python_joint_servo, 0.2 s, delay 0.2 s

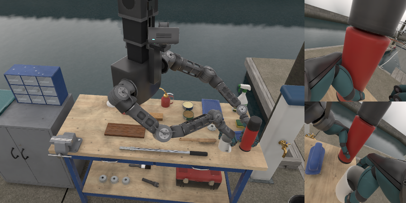R joints 50 -6 -63 67 12 -73 57, 591 141 1028, 0 5 -100, 99 10 0, 70, tips 16 4 124, 22 88 125, 4 89 125, -12 84 122. L joints 60 40 -81 58 130 -23 -4, 707 208 1020, 4 -74 -67, -100 -5 -1, 63, tips 15 -8 124, 21 -84 125, 3 -88 125, -13 -88 121. Torso joints 526. Base. Camera 756 -940 2163, -45 63 -64, 82 58 0
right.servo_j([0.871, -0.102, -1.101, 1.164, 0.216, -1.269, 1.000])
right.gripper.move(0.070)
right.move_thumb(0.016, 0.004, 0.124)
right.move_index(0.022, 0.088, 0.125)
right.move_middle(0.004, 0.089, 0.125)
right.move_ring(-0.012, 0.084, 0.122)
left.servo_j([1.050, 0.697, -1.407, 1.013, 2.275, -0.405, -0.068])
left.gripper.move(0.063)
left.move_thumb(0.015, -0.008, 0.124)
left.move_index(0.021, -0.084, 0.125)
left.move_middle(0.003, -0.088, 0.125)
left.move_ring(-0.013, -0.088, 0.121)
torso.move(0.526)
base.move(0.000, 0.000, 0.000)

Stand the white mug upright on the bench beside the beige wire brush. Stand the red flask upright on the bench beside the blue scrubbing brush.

right.servo_j([0.982, -0.196, -1.280, 0.876, 0.330, -1.084, 1.104])
right.gripper.move(0.055)
right.move_thumb(0.018, 0.052, 0.114)
right.move_index(0.020, 0.057, 0.120)
right.move_middle(0.005, 0.071, 0.122)
right.move_ring(-0.011, 0.076, 0.121)
left.servo_j([0.996, 0.518, -1.305, 0.710, 2.292, -0.391, -0.163])
left.gripper.move(0.048)
left.move_thumb(0.019, -0.056, 0.111)
left.move_index(0.019, -0.058, 0.121)
left.move_middle(0.005, -0.072, 0.123)
left.move_ring(-0.011, -0.078, 0.121)
